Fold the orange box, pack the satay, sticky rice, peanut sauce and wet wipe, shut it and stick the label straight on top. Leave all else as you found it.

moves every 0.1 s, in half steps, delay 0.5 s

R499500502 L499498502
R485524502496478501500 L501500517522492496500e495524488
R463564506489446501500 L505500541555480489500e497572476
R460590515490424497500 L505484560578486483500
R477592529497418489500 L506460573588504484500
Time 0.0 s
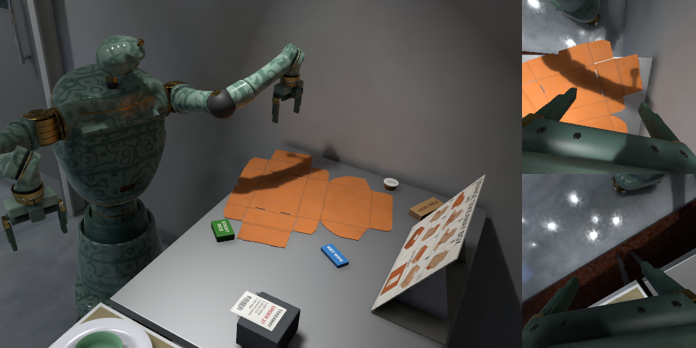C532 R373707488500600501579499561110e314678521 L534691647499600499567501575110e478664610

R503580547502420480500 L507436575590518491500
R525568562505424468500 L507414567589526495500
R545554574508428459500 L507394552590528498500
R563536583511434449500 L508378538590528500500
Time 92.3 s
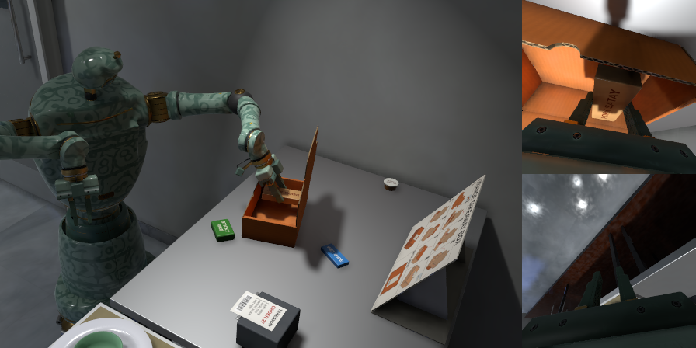C532 R387723524513593466593500537026e310664524 L531733578551585488522500597051e493684656

hold
hold
L500456500
L500414500
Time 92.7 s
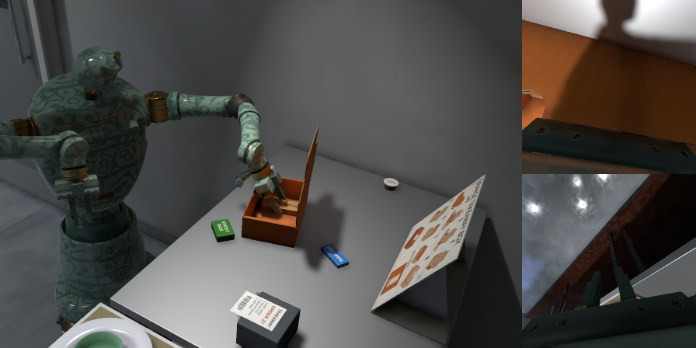C532 R387722524513593466593500537026e310664524 L531740578551585488523500597063e493687656

L498394501e493452496
L494400498502502501500
L477418481503514505500
L453442461506530508523
L427478443510546509500
L410510432511558512500
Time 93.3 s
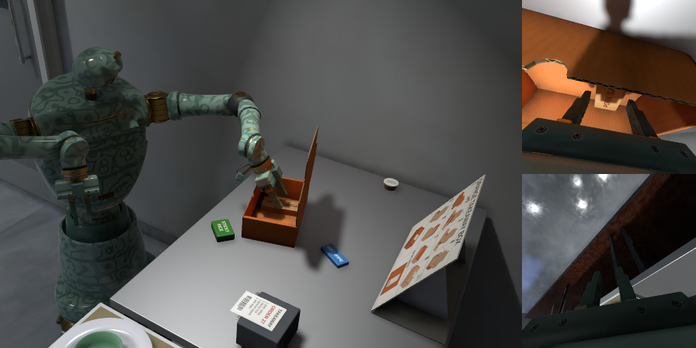C532 R387722524513593466593500537026e310664524 L531725578551585488523500597063e493681656

L400528429512564514500
L398528430511564514500
L393528431511562514500
L396530436511560514500
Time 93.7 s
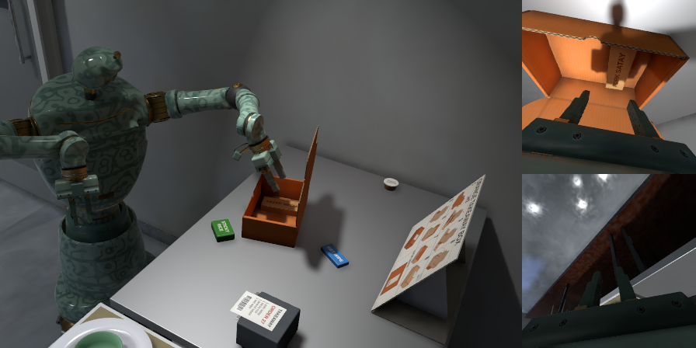C532 R387722524513593466593500537026e310664524 L522713570544588482543497590086e491676651

L407544439511554512500
L426554449507544511500
L455540468504526507500
L481536486
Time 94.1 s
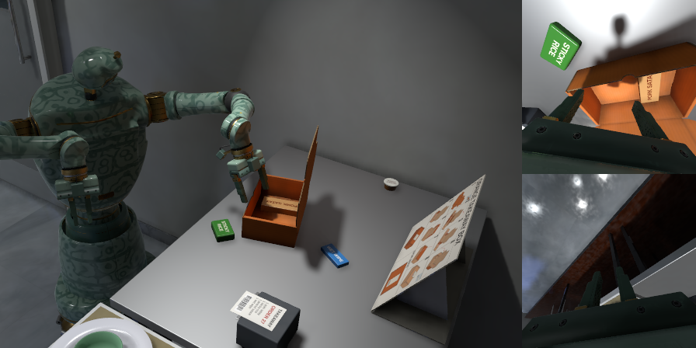C532 R387722524513593466593500537026e310664524 L503718557527593474576496565086e489679641

hold
hold
L501534496
L500552494
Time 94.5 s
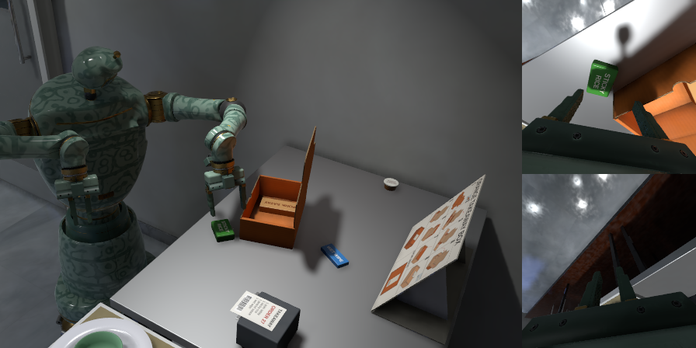C532 R386722525514593465593500537026e310664524 L484724546512596474594497533087e485682630

L500572492
L503588490500500513500
R509506492 L511508493501500502500
L511502497
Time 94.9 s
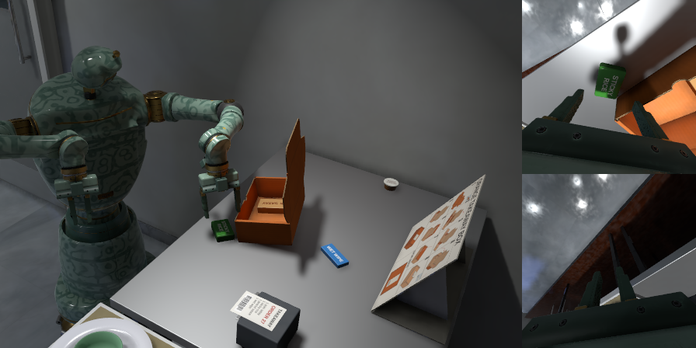C532 R386722525514593465593500537026e310664524 L484725545514596475594495533087e485682630

hold
hold
hold
hold
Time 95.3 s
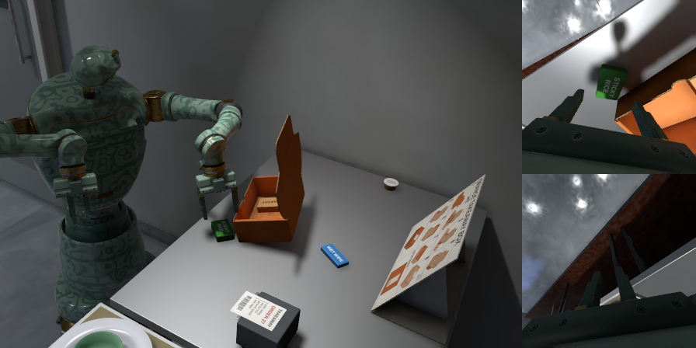C532 R386723524513593466593500537026e310664523 L483727544517595476594492533086e485682629

hold
L498524501495500503500
L498550499490500505500
L501560498489500507500
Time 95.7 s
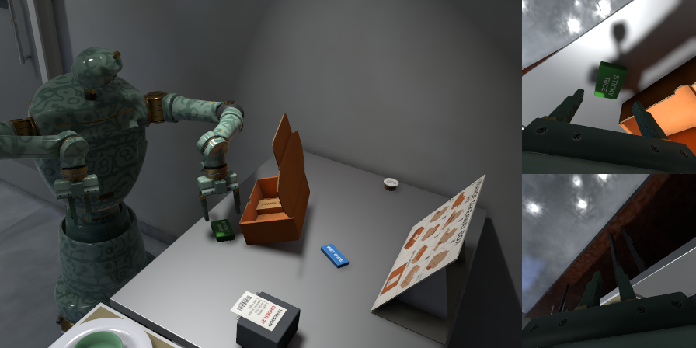C532 R387722524513593466593500537026e310664524 L484726544515596475594494533086e485682629

L501552498490500505500
L499542496
L501534496
L501520496
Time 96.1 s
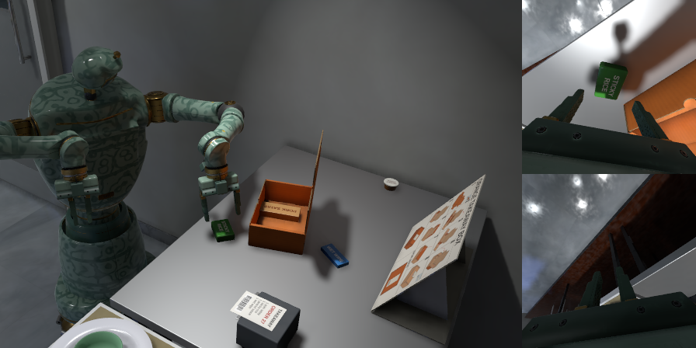C532 R387722524514593466593500537026e310664524 L484730544514595472594496533086e486686631

L500506500
hold
L500504500499500502496
hold
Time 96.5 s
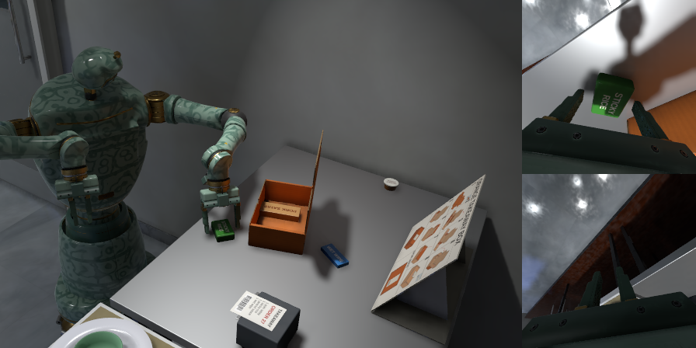C532 R387722524513593466593500537026e310664524 L484740543511594467594501533086e488692633

L498504499500500500496
hold
L498504499499502502496
hold
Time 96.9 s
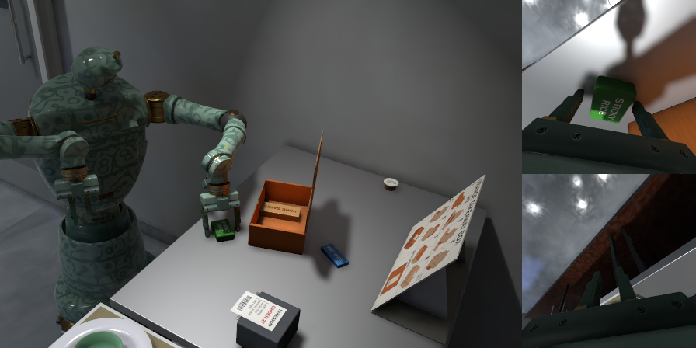C532 R387722524513593466593500537026e310664524 L484742543511594467594501534082e488693633

L498504499500500500496
hold
L496504499501500502496
hold
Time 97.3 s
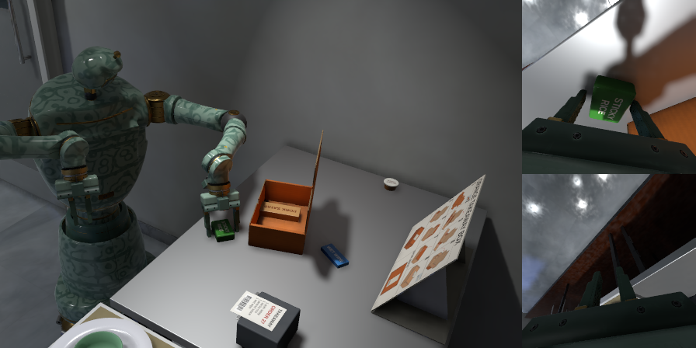C532 R387722524513593466593500537026e310664524 L485742543511594467594501533075e488693633

L496504499500500500496
hold
L498504499499500502496
hold
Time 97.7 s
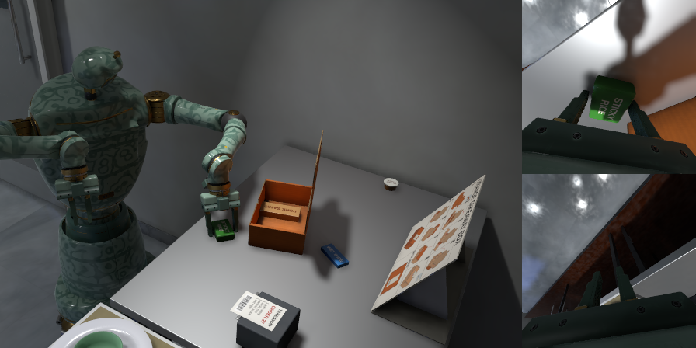C532 R387722524513593466593500537026e310664524 L485742543511594467594501533067e488693632

L498504499500500500496
hold
L498504499499502502496
hold
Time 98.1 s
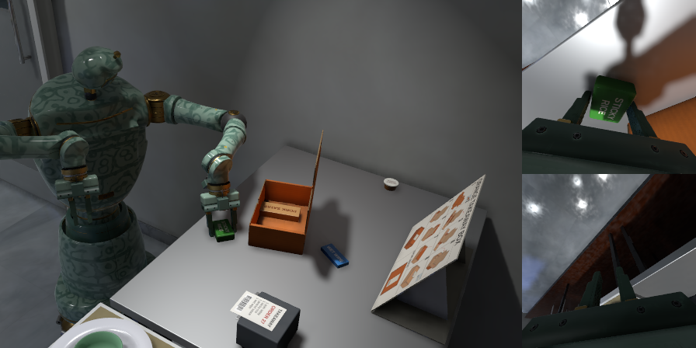C532 R387722524513593466593500537026e310664524 L484742543511594467594501533060e488693632

L498504499500500500496
hold
hold
hold
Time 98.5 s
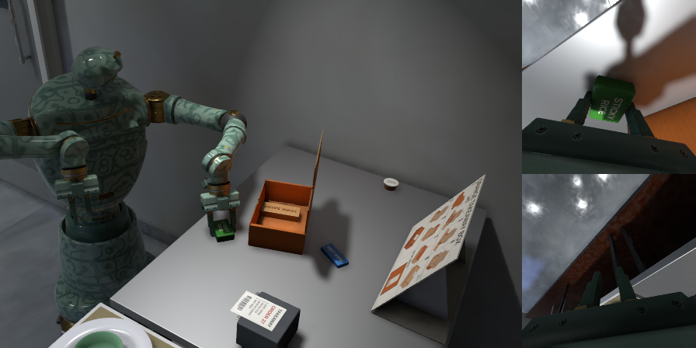C532 R387722524513593466593500537026e310664524 L484742543511594467594501533055e488693632

L499468504
L502430507499496502500
L521398506500476500500
L543392504502452501500
L564396502502434501500
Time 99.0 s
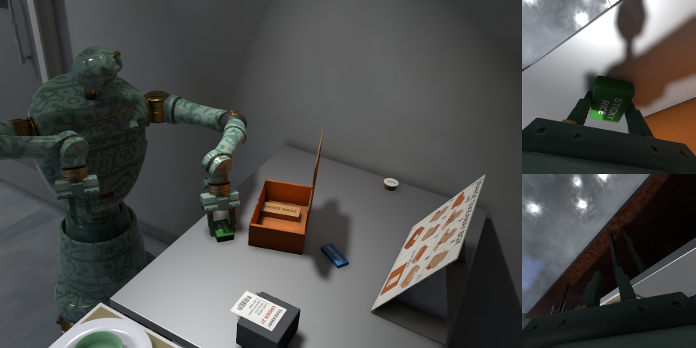C532 R387722524513593466593500537026e310664524 L484742543511594467594501533055e488693632

L578412504501426498500
L593442511499422498500
L606476517499422498500
L613510519501426498500
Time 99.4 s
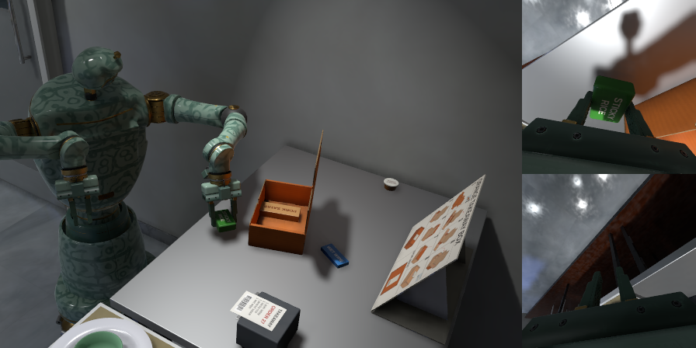C532 R387722524513593466593500537026e310664524 L487727544514594469590501544055e486683632

L607532519501436498500
L567528514501462498500
hold
hold
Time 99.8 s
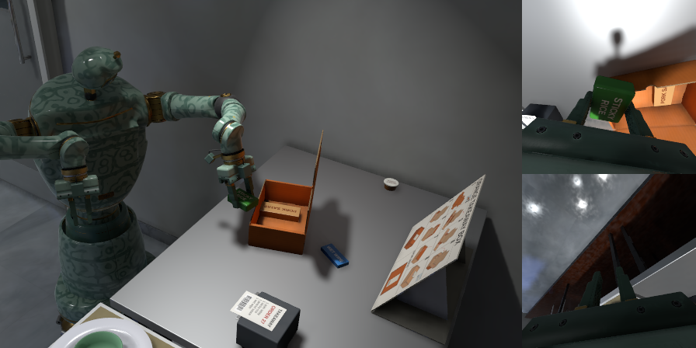C532 R387722524513593466593500537026e310664524 L508711546529594483547501588055e480674625

hold
L500500500
hold
L500512500
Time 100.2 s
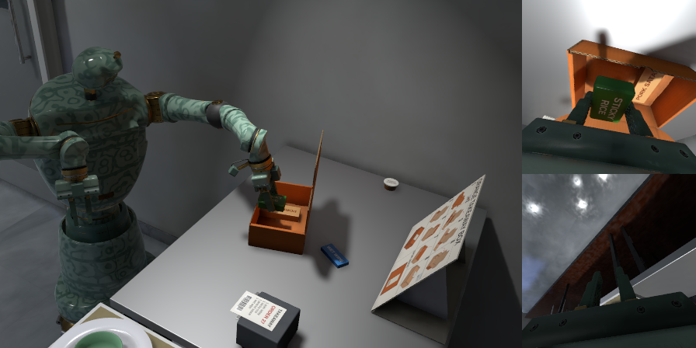C532 R387723524513593466593500537026e310664524 L523716548532594493518501598055e476677617

L500538500499500498500
L500560500e517520513
L502568501501502498500
L499570502
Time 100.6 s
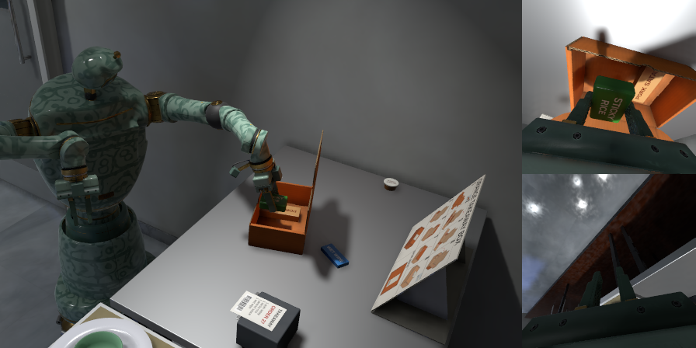C532 R387723524513593466593500537026e310664524 L523716548532594493519500598055e476677617

L498568501500500500500
L499556502
L500540500
L498522499500500500512
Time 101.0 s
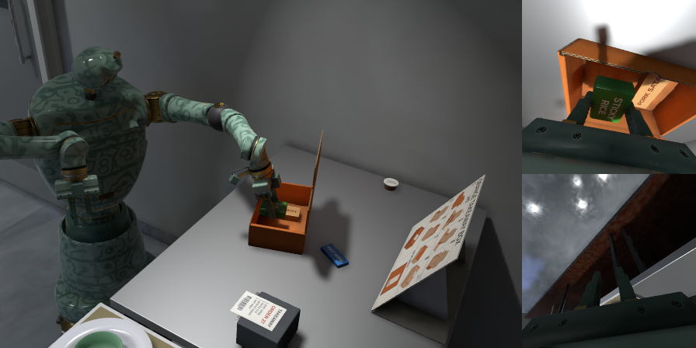C532 R387723524513593466593500537026e310664524 L523728548534594493519500598055e478681619

L498510501
hold
hold
hold
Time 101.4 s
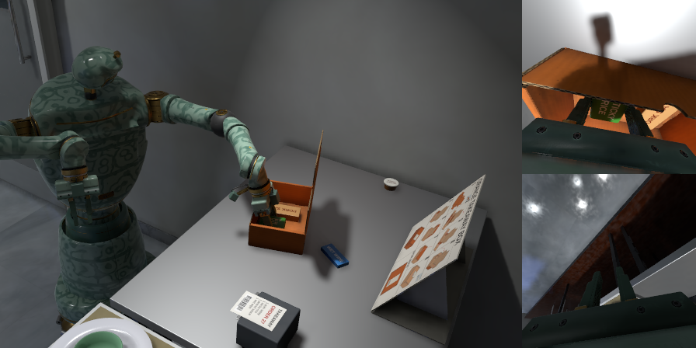C532 R387723524513593466593500537026e310664524 L524740548534594493519500598055e480687619

hold
L499454502
L499408502
L498384501
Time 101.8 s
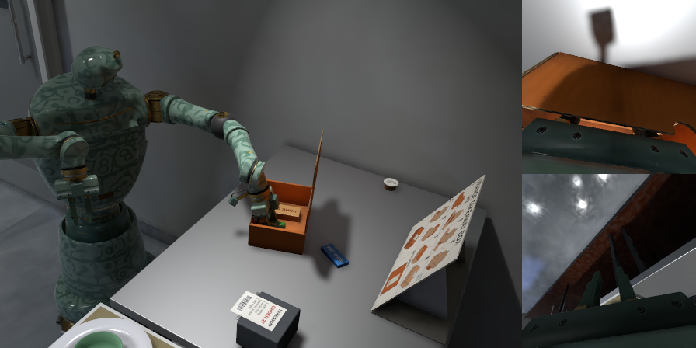C532 R387723524513593466593500537026e310664524 L523741548534594493519500598067e480688619

L498390506
L509410528500494500500e496452513
L517434555499488502500
L529472586499484502500
L534502604499480502500
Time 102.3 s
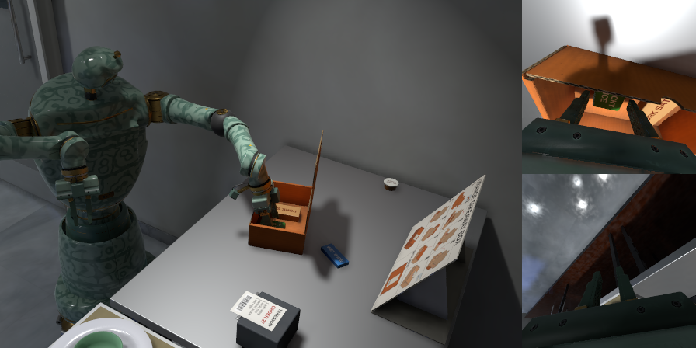C532 R387723524513593466593500537026e310664524 L523729548534594493519500598067e478681618

L535516608501478502500
L535518608501478504500
L536518611499478504500
L538518611499478502500
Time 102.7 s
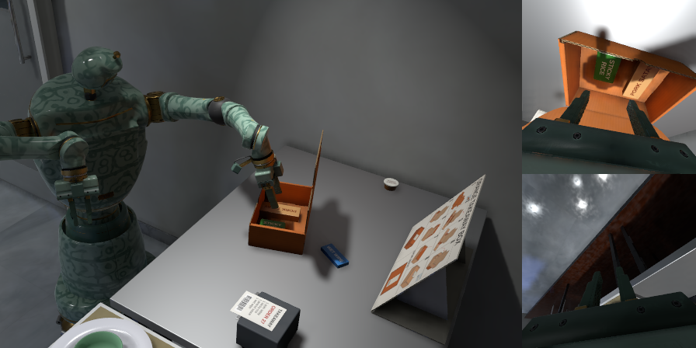C532 R387723524513593466593500537026e310664524 L527712558534594495512501599067e482674627

L539516608501480502500
L542518604501480504500
L546518603501478504500
L549516602499478502516e504510556
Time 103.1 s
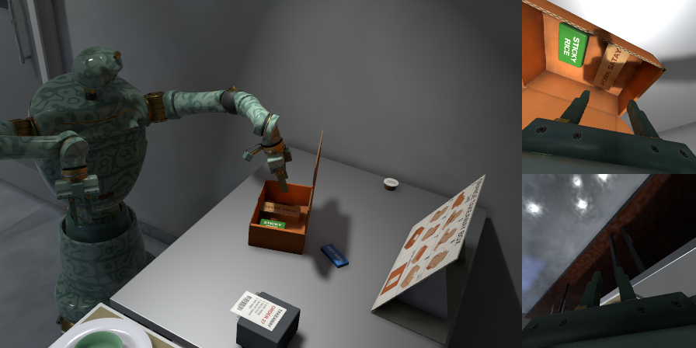C532 R387723524513593466593500537026e310664524 L535715581532595500496501600067e490675648

L551516601499480502500
L554516599499480502500
L554518599501480502500
L554516599502480501500
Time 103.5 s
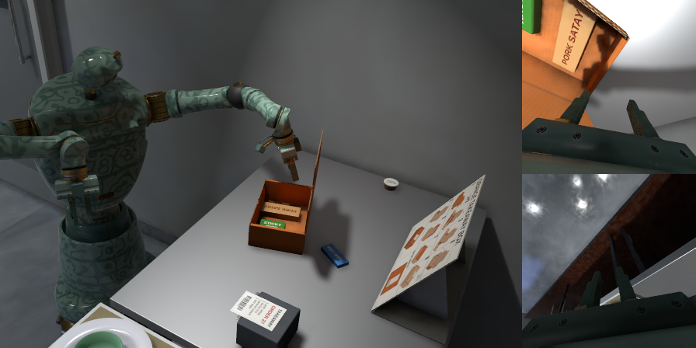C532 R387723524513593466593500537026e310664524 L543719601530595504483501598067e493679663

L553516597500480500500
L548514591499482502500
L530508559500488500500
L511502520
